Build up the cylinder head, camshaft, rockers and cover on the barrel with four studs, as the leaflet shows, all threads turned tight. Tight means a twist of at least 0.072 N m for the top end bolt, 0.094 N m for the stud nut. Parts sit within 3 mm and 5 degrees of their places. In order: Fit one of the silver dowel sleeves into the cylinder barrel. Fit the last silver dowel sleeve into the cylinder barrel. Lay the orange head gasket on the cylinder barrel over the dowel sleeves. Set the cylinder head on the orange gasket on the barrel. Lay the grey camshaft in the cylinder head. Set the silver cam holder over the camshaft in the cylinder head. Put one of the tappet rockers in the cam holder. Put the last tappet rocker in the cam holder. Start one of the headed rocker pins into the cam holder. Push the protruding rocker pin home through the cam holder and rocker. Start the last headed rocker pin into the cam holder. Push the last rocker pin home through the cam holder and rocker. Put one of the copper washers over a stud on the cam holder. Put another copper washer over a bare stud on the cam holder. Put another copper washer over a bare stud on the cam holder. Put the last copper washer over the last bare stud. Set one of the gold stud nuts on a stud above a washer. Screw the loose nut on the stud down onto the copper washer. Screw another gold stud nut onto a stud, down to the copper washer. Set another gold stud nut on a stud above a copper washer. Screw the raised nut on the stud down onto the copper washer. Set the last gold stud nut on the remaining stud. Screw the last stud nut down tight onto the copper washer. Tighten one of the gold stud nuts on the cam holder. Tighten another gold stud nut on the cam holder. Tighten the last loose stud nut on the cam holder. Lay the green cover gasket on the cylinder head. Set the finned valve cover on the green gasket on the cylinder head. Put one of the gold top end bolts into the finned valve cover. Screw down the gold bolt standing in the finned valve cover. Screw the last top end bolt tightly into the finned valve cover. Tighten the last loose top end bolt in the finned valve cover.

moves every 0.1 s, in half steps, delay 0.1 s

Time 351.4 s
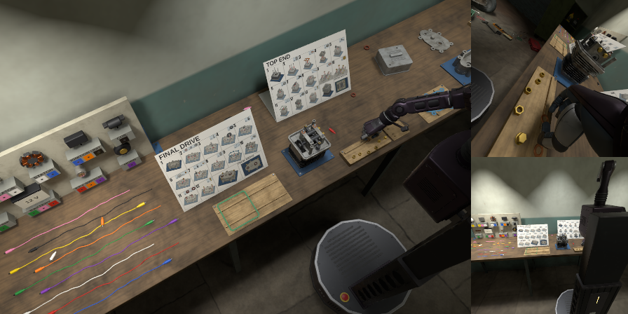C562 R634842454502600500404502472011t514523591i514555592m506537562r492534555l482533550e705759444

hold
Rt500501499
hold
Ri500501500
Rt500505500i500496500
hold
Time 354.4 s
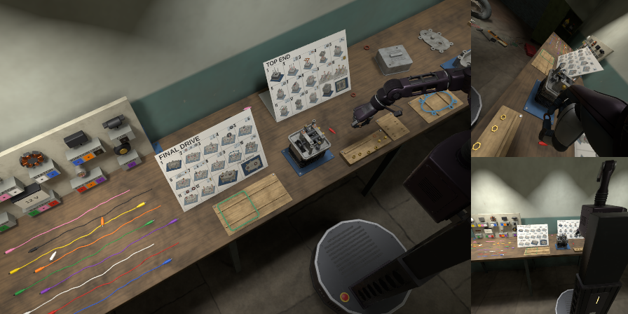C562 R611803447502600500404502471004t514527590i515550592m506537554r491535548l482535544e697744453

R400472468
R398486467
R398496467501500502500
R397504465
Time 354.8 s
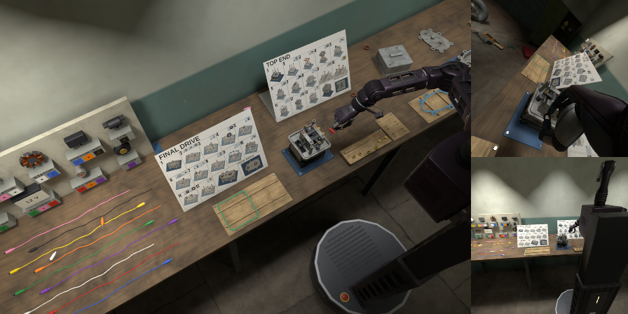C562 R589798440501600500405501470004t514527590i515550592m506537554r491535548l482535544e678744456

R397512465499500503500e400514484
R400522466e405514477
R410528470
R444520479501500502500
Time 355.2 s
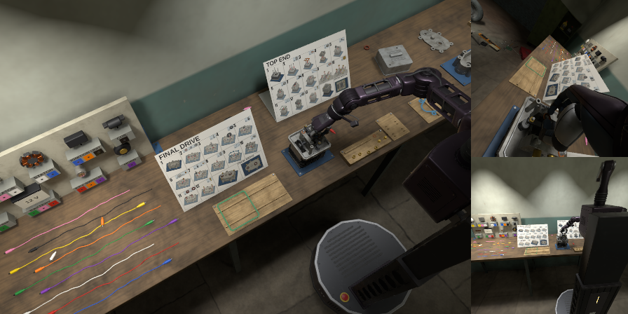C562 R567801433500600499405500470004t514527590i515550592m506537554r491535548l482535544e656747453

hold
Rt500504499i501495497
R504500500501500502500
R502502499
